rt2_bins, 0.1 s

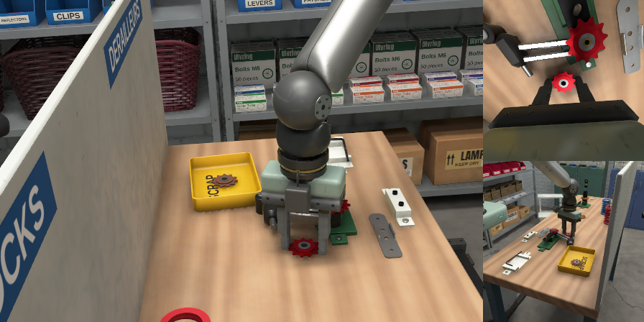R 574 93 13, 0 0 -100, -94 34 0, 45. Camera 662 826 529, 0 -89 -46, -100 4 -6

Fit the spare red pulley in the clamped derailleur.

0 128 128 131 128 128 128 164
